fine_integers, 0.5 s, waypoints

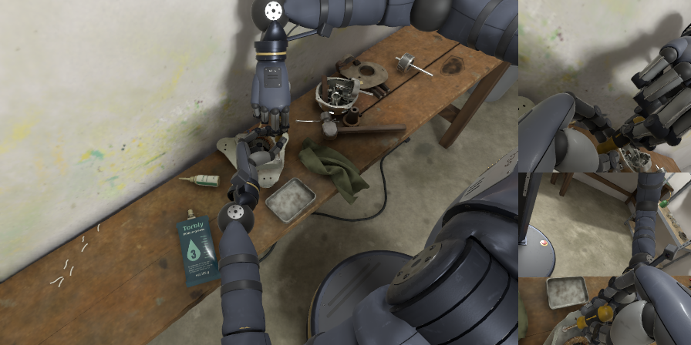R 491 62 192, 0 0 -100, -76 65 0, 14, tips 15 31 124, 24 61 125, 6 60 125, -10 40 60, -21 40 54. L 493 68 149, -3 -100 -8, -100 3 0, 14, tips 15 -30 124, 23 -59 125, 7 -59 125, -10 -43 56, -22 -41 51. Base. Camera 137 405 783, 41 -33 -85, -66 -75 -3
49108,6205,19224,13049,-28570,-51,1428,1535,3121,12411,2356,6114,12513,584,5982,12498,-974,4015,5984,-2081,4011,5421,49296,6799,14920,12418,-12798,11508,1428,1468,-2984,12433,2332,-5904,12545,663,-5919,12511,-1019,-4279,5575,-2172,-4132,5064,0,0,0

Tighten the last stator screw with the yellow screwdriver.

49111,6218,19227,13051,-28570,-50,8,1620,4164,12139,2267,5595,12354,569,5544,12331,-974,4115,5684,-2127,4109,5145,49285,6768,14874,12427,-12808,11489,2818,1485,-2408,12450,2344,-6799,12538,668,-6929,12520,-1005,-3985,5798,-2173,-4032,5166,-2,12,3
